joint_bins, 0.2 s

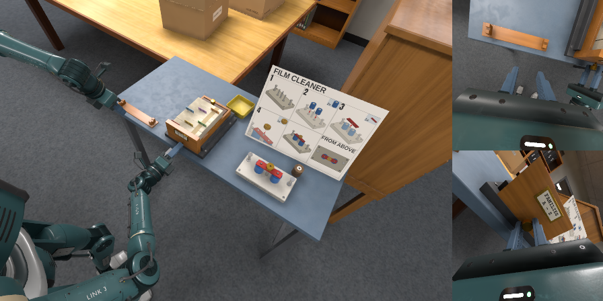R joints 35 5 -82 67 -66 -53 -136, 554 75 37, 96 27 -1, 11 -36 93, 20. L joints 96 64 -109 120 -113 72 76, 447 286 142, 31 9 -95, 26 -97 -1, 37. Torso joints 471. Base. Camera 330 -379 771, 41 37 -83, 75 -66 7

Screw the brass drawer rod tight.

129 126 129 123 126 131 138 0 128 128 128 128 128 128 128 87 128 128 128 128
